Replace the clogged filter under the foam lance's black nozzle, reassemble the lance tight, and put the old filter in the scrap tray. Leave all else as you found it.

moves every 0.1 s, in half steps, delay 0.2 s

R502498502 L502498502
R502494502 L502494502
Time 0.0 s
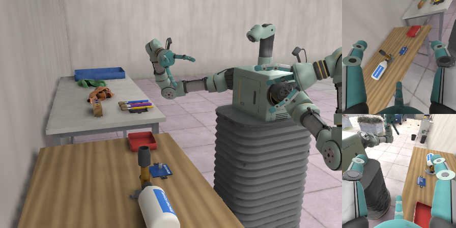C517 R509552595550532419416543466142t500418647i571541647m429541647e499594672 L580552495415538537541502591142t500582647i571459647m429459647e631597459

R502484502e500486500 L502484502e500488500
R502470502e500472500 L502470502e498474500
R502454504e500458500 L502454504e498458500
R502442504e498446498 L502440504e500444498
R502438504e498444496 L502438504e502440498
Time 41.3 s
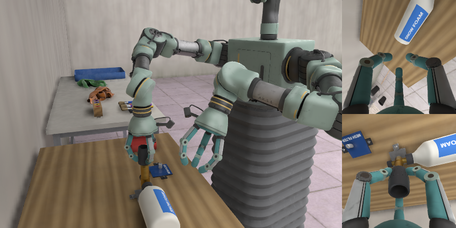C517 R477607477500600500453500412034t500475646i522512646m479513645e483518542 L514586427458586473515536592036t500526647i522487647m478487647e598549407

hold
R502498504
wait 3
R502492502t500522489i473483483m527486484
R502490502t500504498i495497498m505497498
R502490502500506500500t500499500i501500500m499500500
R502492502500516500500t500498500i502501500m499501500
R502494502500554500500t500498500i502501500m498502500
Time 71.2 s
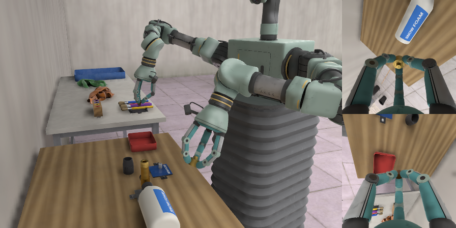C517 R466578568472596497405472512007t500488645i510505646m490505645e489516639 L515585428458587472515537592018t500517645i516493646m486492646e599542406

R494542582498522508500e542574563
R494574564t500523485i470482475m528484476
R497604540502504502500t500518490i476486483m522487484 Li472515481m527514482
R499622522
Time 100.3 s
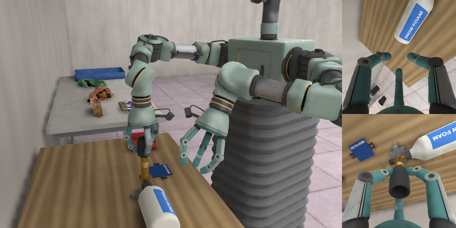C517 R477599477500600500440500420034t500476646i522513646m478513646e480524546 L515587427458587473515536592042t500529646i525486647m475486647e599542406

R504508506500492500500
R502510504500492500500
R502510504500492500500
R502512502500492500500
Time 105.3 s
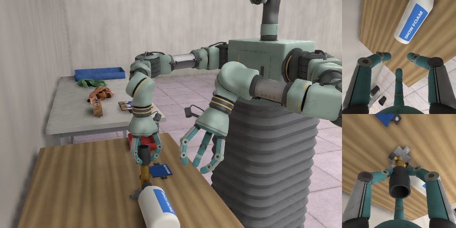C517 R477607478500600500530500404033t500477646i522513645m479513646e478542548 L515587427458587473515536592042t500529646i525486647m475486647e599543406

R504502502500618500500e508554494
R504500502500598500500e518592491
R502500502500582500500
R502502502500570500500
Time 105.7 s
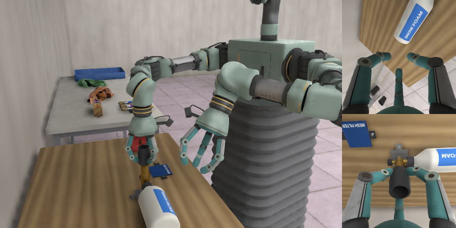C517 R477607478500600500461500408033t500477646i522513645m478513646e479550548 L515587427458587473515536592042t500529646i525486647m475486647e599542406

R502502504500546500500
R502502504500524500500
hold
hold
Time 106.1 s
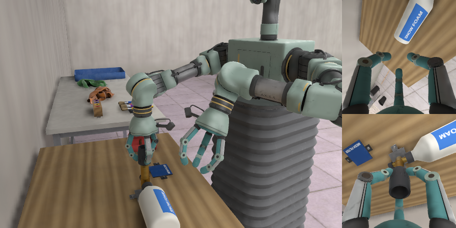C517 R477607478500600500435500424033t500477646i522513645m478513646e482562547 L515587427458587473515536592042t500529646i525486647m475486647e599543406

hold
R500498504500500500500
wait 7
Rt500528484i466481476m534478475
R502500502500498500500t500511495i485492493m515490493
R502500502500494500500t500499500i500500501m500500501
R502500502500484500500t500498500i501501500m499501500
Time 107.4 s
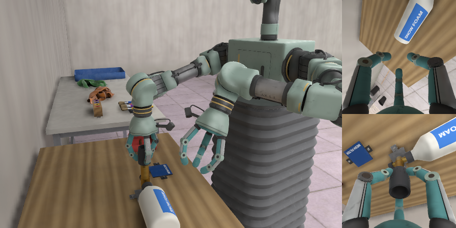C517 R477607478500600500435500424034t500477646i522513645m478513646e483562546 L515587427458587473515536592042t500529646i525486647m475486647e599542406

R502500504500448500500t500498500i502501500m498502500
R500500504500408500500t500497500i503501500m498502500e490470504
R500496502498378500500t500491500i507504500m494504500
R500494502498366498500i508504500m493504500e486450502
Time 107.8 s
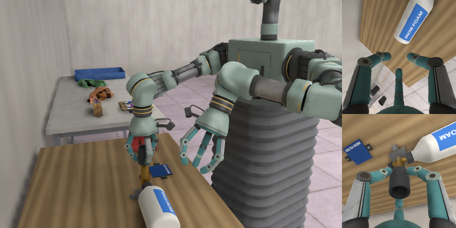C517 R477607478500600500448500415040t500473646i524515646m475515646e482561547 L515587427458587473515536592042t500529646i525486647m475486647e599542406

R502494502500364498500i505502500m495502500
R502494504500364500500i501501500
R500496504500364500500
R500496502498362500500
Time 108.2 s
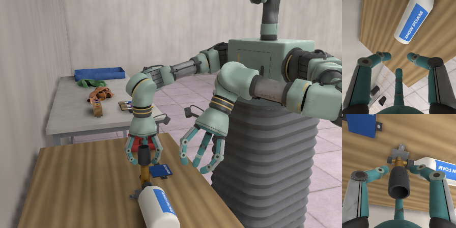C517 R477607477500600500521500402055t500465646i531518646m469518646e480553548 L515587427458587473515536592042t500529646i525486647m475486647e599542406

R500496502500362500500t500500501
R502496502500362500500
R502496504500364500500
R502498504500364500500
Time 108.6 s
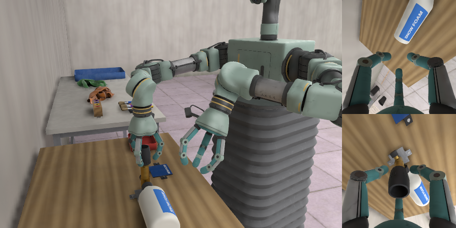C517 R477607477500600500585500447055t500465646i531518646m469518646e479547548 L515587427458587473515536592042t500529646i525486647m475486647e599542406

R502496504500362500500
R502498504500362500500
R502496504500362498500
R502498504500362498500
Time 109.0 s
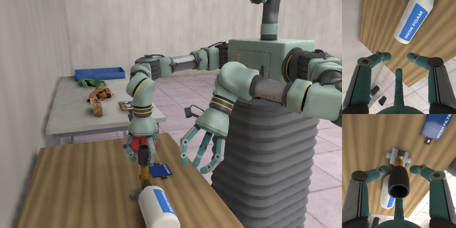C517 R477607477500600500595500532055t500465647i531518646m469518646e478542548 L515587427458587473515536592042t500529646i525486647m475486647e599542406

R500496502498362500500
R500498502498364500500
R500496502498364500500e502490494
R502498504500364500500
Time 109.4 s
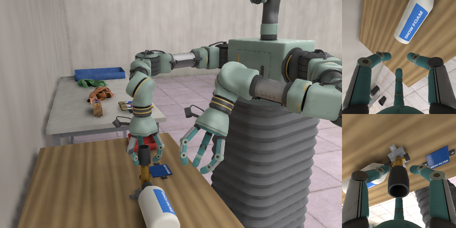C517 R477607477500600500552500586055t500465647i531518646m469518646e478538548 L515587427458587473515536592042t500529646i525486647m475486647e599542406

R502496504500362500500
R502498504500362500500
R502496504500362500500
R500498504500362500500
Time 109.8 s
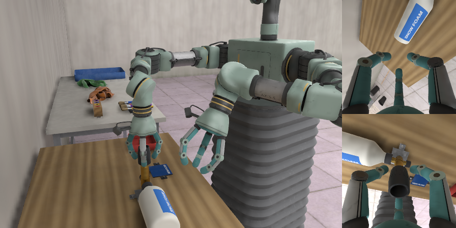C517 R477607477500600500476500597055t500465647i531518646m469518646e479535547 L515587427458587473515536592042t500529646i525486647m475486647e599542406

R500496504498362500500
R502498504500362500500
R502498504500362500500
R502496502500362500500
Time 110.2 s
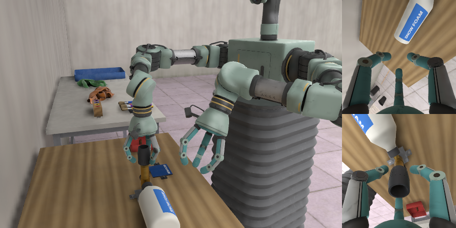C517 R477607477500600500414500550055t500465647i531518646m469518646e479532547 L515587427458587473515536592042t500529646i525486647m475486647e599542406

R502498502500364498500
R500498502500364498500
R500498504500362500500
R500496504498370500500
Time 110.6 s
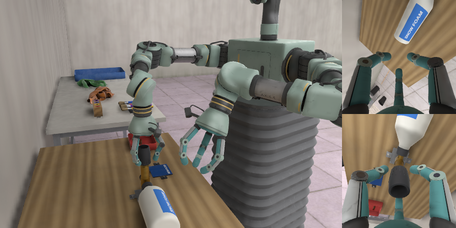C517 R477607477500600500406500465055t500465647i531518646m469518646e480530546 L515587427458587473515536592042t500529646i525486647m475486647e599542406

R502496504500406500500
R502498504500450500500
hold
hold
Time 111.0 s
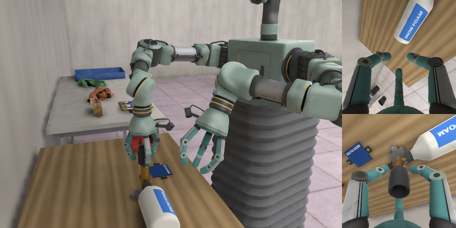C517 R477607477500600500443500418055t500465647i531518646m469518646e480528545 L515587427458587473515536592042t500529646i525486647m475486647e599542406

hold
Rt500505500i498498501m503498500
Rt500506500i497498501m504498500
Ri497498500m504498500
Rt500506500i495497500m504498500
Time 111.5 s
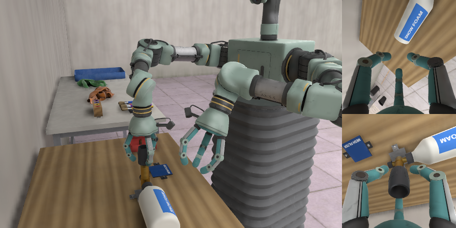C517 R477607477500600500444500417052t500467647i530518647m470517646e480528545 L515587427458587473515536592042t500529646i525486647m475486647e599542406

Rt500506500i495497500m504498500
Rt500506500m504498500
Rt500501500i495497500m504498500
Ri495497500m504497500
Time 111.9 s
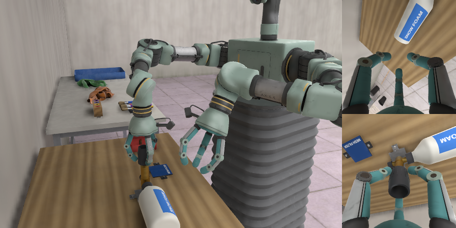C517 R477607477500600500444500417039t500474647i525514647m475514646e480528545 L515587427458587473515536592042t500529646i525486647m475486647e599542406

Rt500509496i491494496m509495496
Rt500525489i474485485m525485486
Rt500536479i461478470m538478471
Rt500538476i459476465m541477466
R500496502498506500500
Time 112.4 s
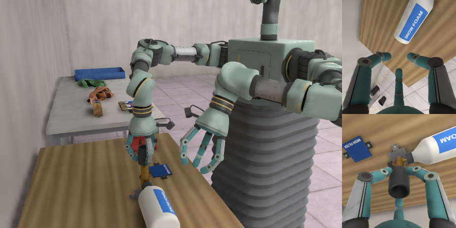C517 R477607477500600501444501417034t500476646i522513646m478513646e480528545 L515587427458587473515536592042t500529646i525486647m475486647e599543406

R500494502498544500500t500536477
R500494502500586500500m540476467e500514500
R500494502500622500500
R500494502500636500500
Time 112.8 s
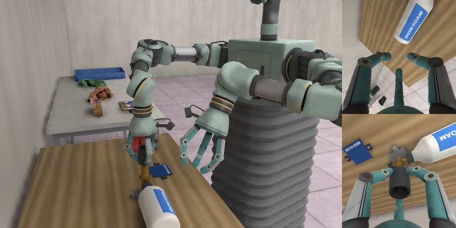C517 R477607478500600500429500430033t500477646i522513646m479514645e480529546 L515587427458587473515536592042t500529646i525486647m475486647e599543406

R500494502500638502500
R500494502500640502500
R500494504500640502500
R500494504500640500500
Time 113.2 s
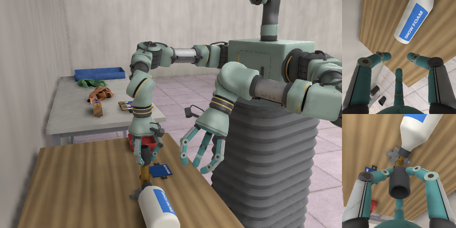C517 R477607477500600500400500500033t500477646i522513646m479514646e479531546 L515587427458587473515536592042t500529646i525486647m475486647e599543406

R500496504500638500500e498524500
R500496504500638500500
R500494506500640502500
R500494506500640502500
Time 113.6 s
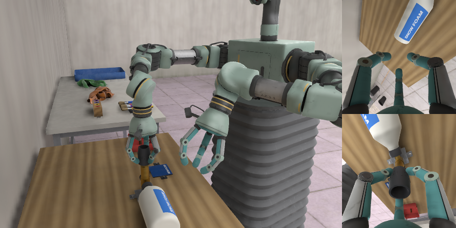C517 R477607477501600500438500579033t500477646i522513646m479514645e479534547 L515587427458587473515536592042t500529646i525486647m475486647e599542406

R500494506500640500500
R500496506500640500500m539475467
R500496506500640500500
R502494506502640500500
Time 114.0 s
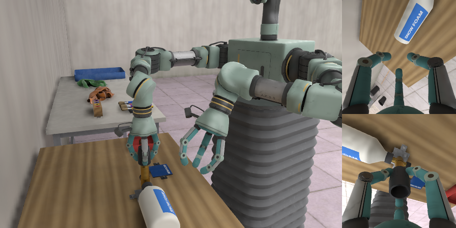C517 R477607477500600500504500600033t500477646i522513646m479513645e478537548 L515587427458587473515536592042t500529646i525486647m475486647e599542406

R502494506500640500500e502530494
R502496506500638500500
R504496506500638500500
R504496506500638498500
